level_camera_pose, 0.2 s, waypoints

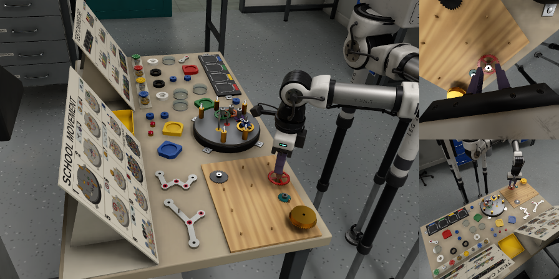R 207 634 734, 0 100 1, 32 -1 95, 27. Base. Camera 702, 3 61 79, 100 -4 0
R552658433500600501532499595027 B500500500

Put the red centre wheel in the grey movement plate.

R552659433500600501532499595027
